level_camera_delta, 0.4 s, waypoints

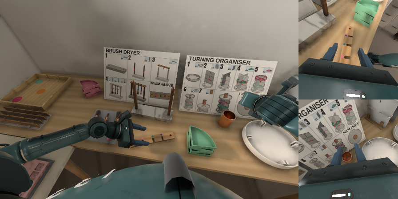R 405 363 342, 45 57 68, 83 2 -56, 37. L -21 523 283, 79 60 15, 20 -1 -98, 64. Base. Head 10 46. Camera 575, 0 72 70, 100 0 0

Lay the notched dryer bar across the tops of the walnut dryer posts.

R500500500 L511539504500499500500 B500500500 E499499
